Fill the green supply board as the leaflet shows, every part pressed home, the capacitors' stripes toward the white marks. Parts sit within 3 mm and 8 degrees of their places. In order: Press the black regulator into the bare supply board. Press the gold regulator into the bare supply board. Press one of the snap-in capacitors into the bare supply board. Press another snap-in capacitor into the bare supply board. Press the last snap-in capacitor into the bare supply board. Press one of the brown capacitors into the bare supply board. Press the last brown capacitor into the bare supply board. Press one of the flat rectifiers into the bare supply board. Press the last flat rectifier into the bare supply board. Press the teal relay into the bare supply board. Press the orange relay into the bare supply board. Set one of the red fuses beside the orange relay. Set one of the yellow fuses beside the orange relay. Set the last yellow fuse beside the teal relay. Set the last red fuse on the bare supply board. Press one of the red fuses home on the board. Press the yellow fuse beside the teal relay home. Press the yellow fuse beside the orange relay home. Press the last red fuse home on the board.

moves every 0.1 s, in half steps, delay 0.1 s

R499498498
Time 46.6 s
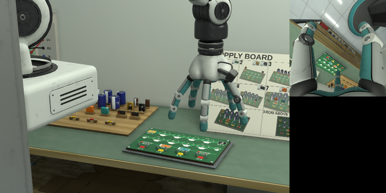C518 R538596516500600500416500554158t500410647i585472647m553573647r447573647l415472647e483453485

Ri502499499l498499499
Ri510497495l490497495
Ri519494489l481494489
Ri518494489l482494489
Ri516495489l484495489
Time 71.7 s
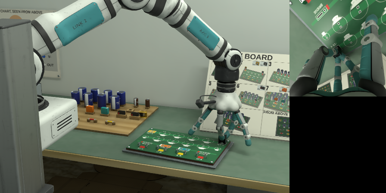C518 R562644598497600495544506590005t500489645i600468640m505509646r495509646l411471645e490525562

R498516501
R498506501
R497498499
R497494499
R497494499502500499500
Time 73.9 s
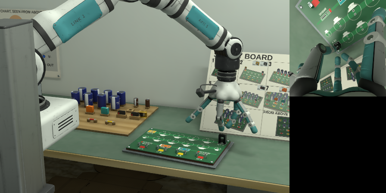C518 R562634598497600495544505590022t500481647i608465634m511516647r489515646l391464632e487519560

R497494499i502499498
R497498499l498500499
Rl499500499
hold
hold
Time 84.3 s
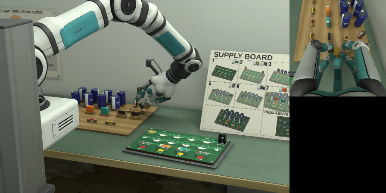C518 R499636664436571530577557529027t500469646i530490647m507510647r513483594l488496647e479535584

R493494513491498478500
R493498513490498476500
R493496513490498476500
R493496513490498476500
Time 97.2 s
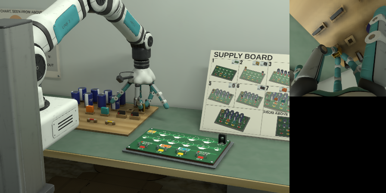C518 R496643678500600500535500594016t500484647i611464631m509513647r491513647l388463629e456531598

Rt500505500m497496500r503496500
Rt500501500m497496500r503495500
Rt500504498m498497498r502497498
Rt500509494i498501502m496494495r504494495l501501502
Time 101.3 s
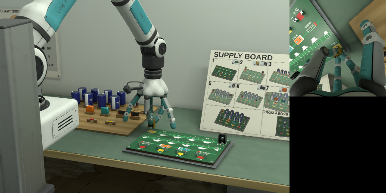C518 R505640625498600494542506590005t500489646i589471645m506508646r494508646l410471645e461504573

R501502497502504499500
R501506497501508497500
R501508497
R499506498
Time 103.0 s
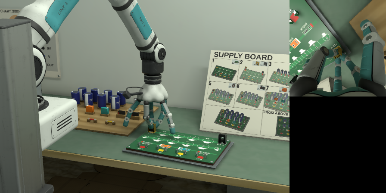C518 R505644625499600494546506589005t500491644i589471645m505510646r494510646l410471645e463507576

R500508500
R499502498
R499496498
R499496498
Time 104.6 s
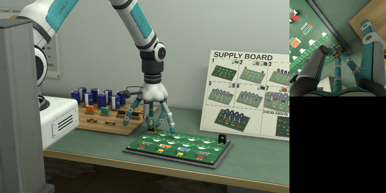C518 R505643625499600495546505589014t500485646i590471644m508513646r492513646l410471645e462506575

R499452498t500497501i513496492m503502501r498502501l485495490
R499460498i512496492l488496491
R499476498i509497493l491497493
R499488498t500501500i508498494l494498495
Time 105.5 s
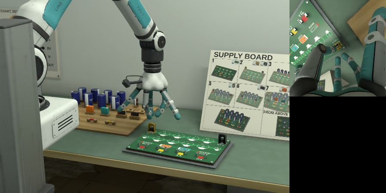C518 R505634625499600495546505589022t500481647i610465632m511515647r489515647l388464629e459501571

Rt500467507i492503506m520527507r480527507l512504510
Rt500446504i482506512m533546504r467546504l521507515
Rt500444497i480506511m535549497r465549497l524507515
Rt500459493m526535493r474535493
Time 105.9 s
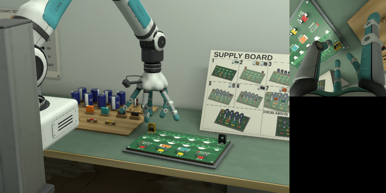C518 R505634625499600495546505589079t500451654i599468640m527538654r473538654l397467637e459501571

hold
Rl504501501
hold
hold
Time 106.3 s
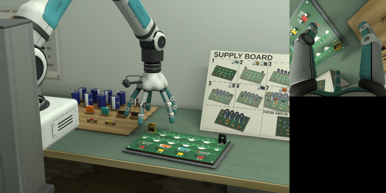C518 R505634625499600495546505589158t500411647i586472647m552572647r448572647l414472647e459501571

Rt500506500i497501499m499499498r502498499l503501499
Rt500518504i486505504m491488504r509487504l516506504
Rt500533506i474509506m484478506r516478506l526509506
Rt500533505i474509505m484478505r516478505l526509505
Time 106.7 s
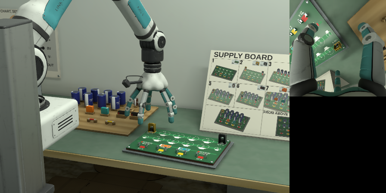C518 R505634625499600495546505589154t500417648i581473647m551569647r450569647l419474647e459501571

Rt500526501i474508502m484478502r516478502l526508502
Rt500516498i479507499m487483499r513483499l521507499
Rt500511497i483505498m490486498r510487498l516505498
Rt500511495i487504497m492490497r508490497l512504497
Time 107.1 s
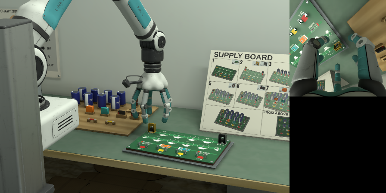C518 R505634625499600495546505589087t500452652i551483652m532543652r469543652l450484652e459501571

Ri490503496m494492496r506492496l509503496
Ri493502496m495493496r505494496l507502496
Ri496501498l504501498
Rr501498499
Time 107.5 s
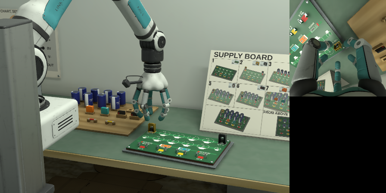C518 R505634625499600495546505589061t500463647i537488647m523532648r477531648l464488647e459501571

R500496500t500503500i498501500m499498500r501498500l502501500
R497488506t500506500i495502500m497496500r503496500l505502500
R490478516500498500500r503496500l505502500
R474472541502496499500t500506500i495502500m497496500r503496500l505502500
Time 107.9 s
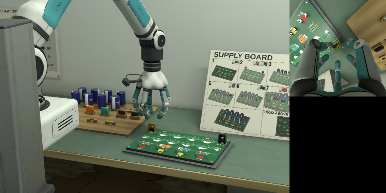C518 R504632627499600495545505589050t500468647i532490647m520527647r480527647l468490647e458501571

R459474569503494501500t500501500i498501500l502501500
R448484590503490501500t500512495i485505493m491487493r509487493l516505493
R441494600503490501500t500501500i499500500m499499500r501499500l502500500
R439498604503490501500t500505499i493502498m496495498r504494498l507502498
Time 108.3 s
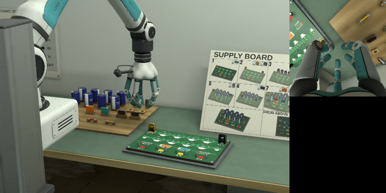C518 R495629643499600496540504592034t500475645i524492644m515520644r485520644l477493644e454502576

R437498605504490500500t500495502i504498503m503504503r497504503l495498503
R436498603504490500500i503499502
R438498602504490500500
R441500600504490500500
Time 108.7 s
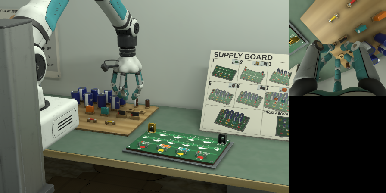C518 R481628666499600498533502594039t500472646i526491646m516522646r484522646l475492646e449510587

R444500596504490500500l499500500
R455502575502492499500
R469504550502494499500
R486508525
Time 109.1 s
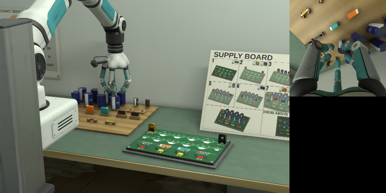C518 R470629685500600499527501596041t500471646i527491647m517523646r483523646l473491646e444521597

R497510506
R501506497
hold
hold
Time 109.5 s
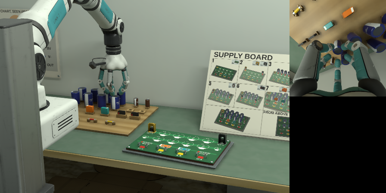C518 R469631687500600499526500597041t500471646i527491647m517523646r483523646l473491646e443524599

hold
hold
R503498496
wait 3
R501508497501498502500
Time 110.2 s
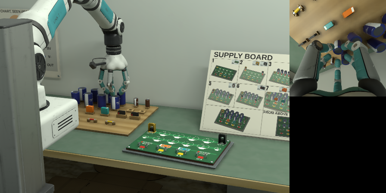C518 R469631687500600500526500597041t500471646i527491647m517523646r483523646l473491646e443524599

R501520497
R502526499
R500524500
R499518498
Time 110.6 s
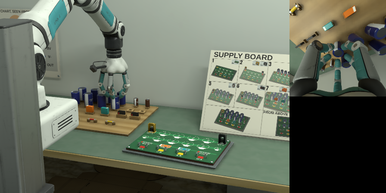C518 R469635687499600500525500597041t500471646i527491647m517523646r483523646l473491646e443526600

R501510497
hold
hold
hold
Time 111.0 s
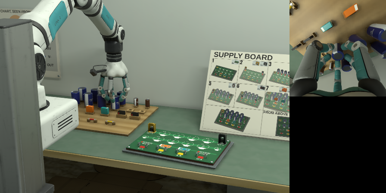C518 R469638687499600500525500597041t500471646i527491647m517523646r483523646l473491646e444527601

Rt500503500i496501500m498498500r502498500l503501500
Rt500505500i495502500m497497500r503496500l504501500
Ri495502500m497496500l504501500
Rt500505500i495502500m497496500r503496500l505502500
Rt500505500i499500499m497496500r503496500l505502500
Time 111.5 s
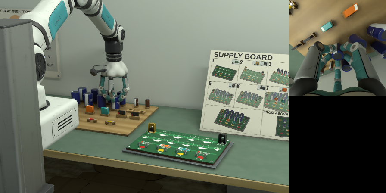C518 R469638687499600500525500597033t500476647i523492647m514520647r486520647l477492647e444527601

Rt500508496i488504493m493490494r507490494l511504494
Rt500523485i467511476m480473477r520472477l532510477
Rt500535472i454515456m472462456r527462456l544514457
Rt500537470i453516452m472461452r528461452l545515453
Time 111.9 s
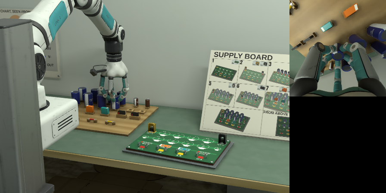C518 R469638687499600500525500597028t500478646i521493646m513519646r487518646l479493646e444527601

Rt500537470i453516451m472460451r529461451l546515452
R501496497t500536470m472459451r529461451
R501494497
R501490497
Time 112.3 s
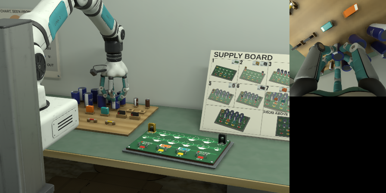C518 R469638687499600500525500597027t500479645i521493645m512519645r487518645l480494645e444527601

R501484497t500536470m473459450
R502478495
R504474491
R516468478
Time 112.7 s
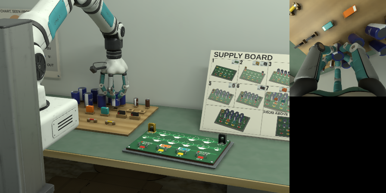C518 R469635687500600500525500597027t500479645i521493645m512519645r487518645l480494645e443526600

R533458458
R553462432500502500500
R570478412500504500500
R577492401
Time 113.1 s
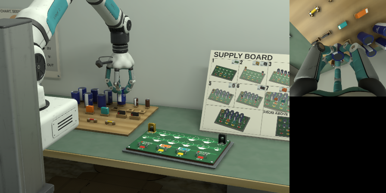C518 R478627676500600500526500596027t500479645i521493645m512519645r487518645l480494645e446517594

R578498399500502500500
R578498399500504500500
R578498399
R578498399497504499500
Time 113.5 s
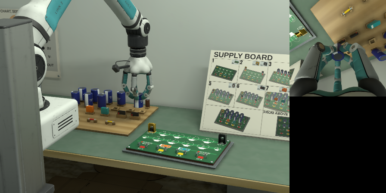C518 R495627655499600501529499596027t500479645i521493645m512519645r487518645l480494645e452507582

R578498399
R578498399
R578500399500504500500
R576500402
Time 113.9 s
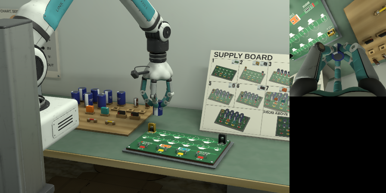C518 R512627633499600500530500595027t500479645i521493645m512519645r487518645l480494645e459502572

R569504408499504498500r530461450
R554514427
R537528454
R518532477
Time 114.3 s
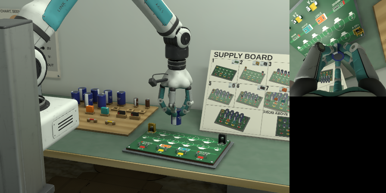C518 R526630615500600500533500595027t500479645i521493645m512519645r488518645l480494645e466501564

R504524491
R499512498
hold
Ri453516451m473458449
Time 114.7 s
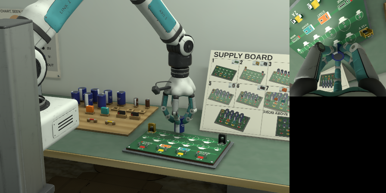C518 R528635613500600500533500595027t500479645i521493645m512519645r488518645l480494645e469504565

R499498498
hold
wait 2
R497498499
R496498500
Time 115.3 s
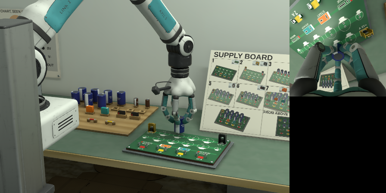C518 R528635613500600500533500595027t500479645i521493645m513518645r488518645l480494645e469504565

hold
hold
hold
R500502496501500502500
R500506496504502503500
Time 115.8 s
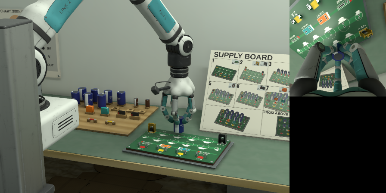C518 R527635613500600500533500595027t500479645i521493645m513518645r488518645l480494645e469504565

R501508497i453517451l545514453
R499506498
R499504498
R499504498
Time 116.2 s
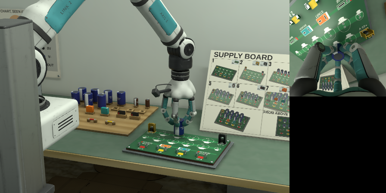C518 R527637613499600501533499594027t500479645i521493645m513518645r488518645l480494645e470505565

R499506498
R499512498
R499520498
R499526498
